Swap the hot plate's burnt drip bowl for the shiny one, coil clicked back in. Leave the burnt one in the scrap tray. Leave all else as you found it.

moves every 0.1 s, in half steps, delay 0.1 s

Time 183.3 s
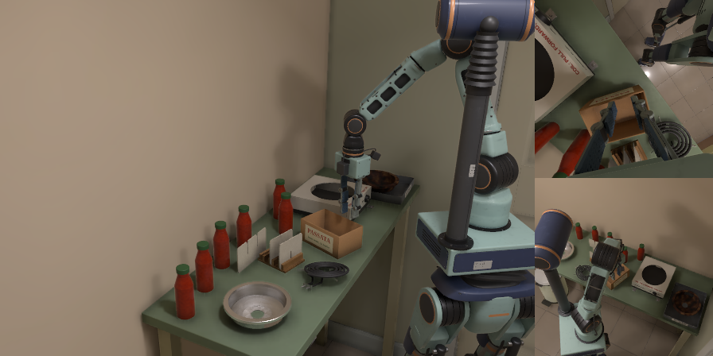C523 R561683620500600501563500422034e625555613

R452500403498484502500
R452500405500484500500
R450502405500482500500
R450500403498482500500
R452500405498484500500
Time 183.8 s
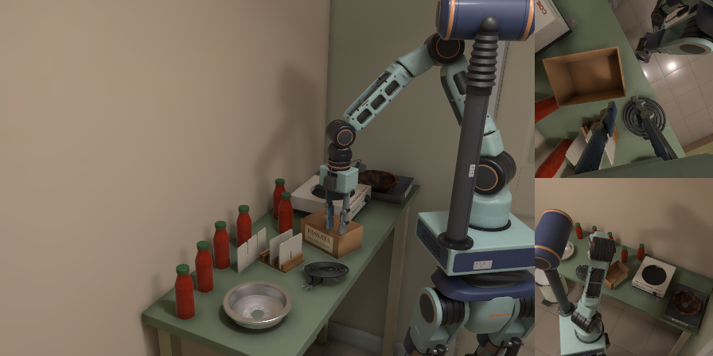C523 R547683594500600501575500433034e612559610

R452500405500484502500
R452500405500484502500
R452500405498484502500
R452500405498484500500
R450500403500484500500
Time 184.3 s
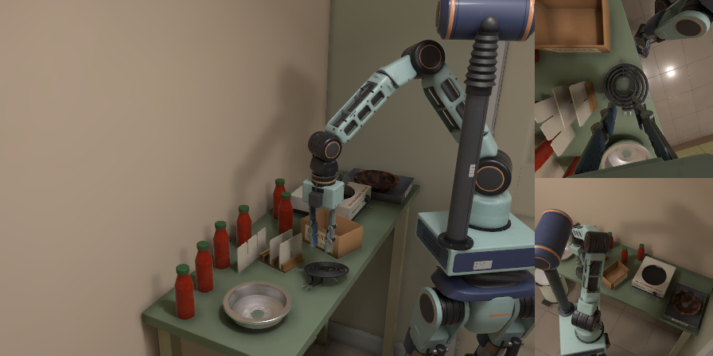C523 R533683568500600500584500446034e597567602

R452500403500484502500
R452500403498484502500
R452500405498484500500
R450502405500484500500
R454504407500484502500
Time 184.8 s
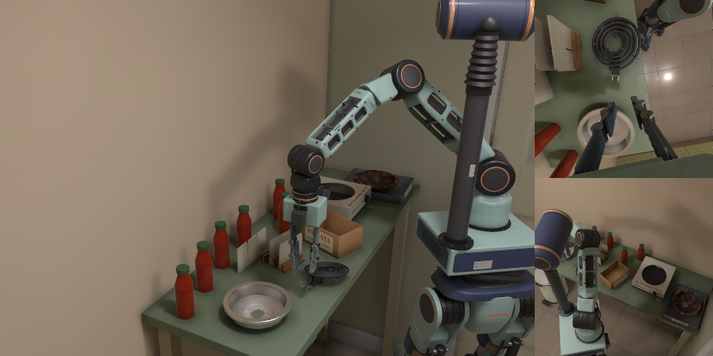C523 R520683542501600500591499459034e582580589

R458508413498486502500
R471518443498490502500
R485528474
R494520492
hold
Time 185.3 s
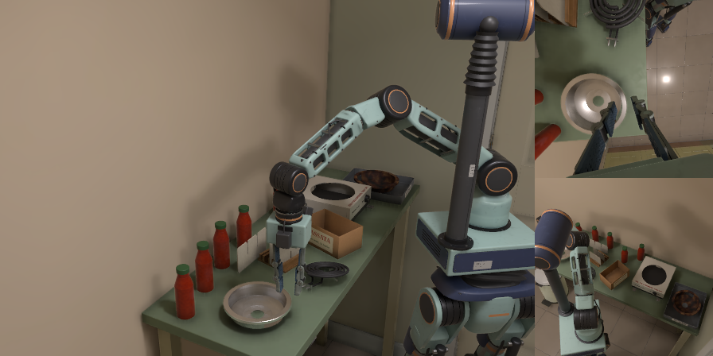C523 R511687527501600500595499467034e575590579

hold
hold
R498516500
R498532500500498500500
R498540502
